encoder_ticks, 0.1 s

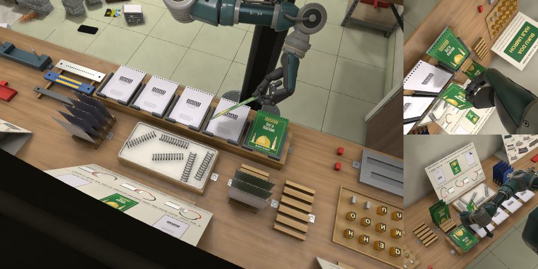R joints 59 10 -93 110 18 -104 5, 449 57 226, 49 -68 -54, 44 73 -52, 0, tips 15 41 124, 23 52 125, 7 52 125, -10 43 56, -22 42 51. Torso joints 864. Base. Camera 935 83 817, -46 -18 -87, -38 93 1
2725,2161,994,3294,2253,862,2101,0,15,41,124,23,52,125,7,52,125,-10,43,56,-22,42,51,864,0,0,2048

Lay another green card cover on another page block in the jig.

2742,2171,900,3342,2239,856,2009,0,16,52,120,22,48,123,6,47,122,-11,43,56,-22,42,51,864,0,0,2048
